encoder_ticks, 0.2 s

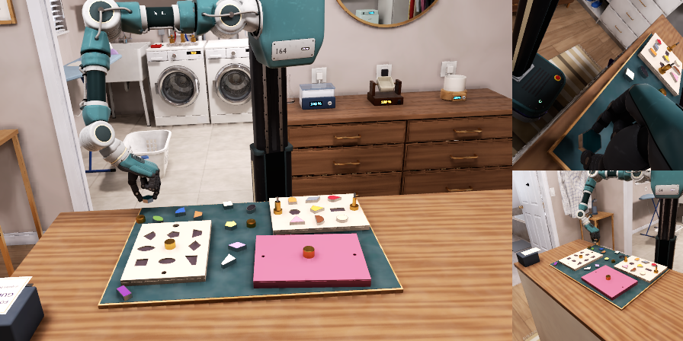R joints 14 97 -74 90 151 -51 -140, 207 -463 941, 0 -1 -100, 1 100 -1, 13, tips 15 26 125, 15 64 126, 7 44 65, -9 40 58, -21 40 52. Torso joints 883. Base. Camera 1405 -462 1495, -89 24 -39, 27 96 -4
2208,3148,1210,3069,3765,1463,457,13,15,26,125,15,64,126,7,44,65,-9,40,58,-21,40,52,883,0,0,2048

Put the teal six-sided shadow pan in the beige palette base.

2219,3190,1261,3175,3700,1475,554,0,16,35,123,17,55,124,7,44,64,-9,41,56,-21,41,51,883,0,0,2048
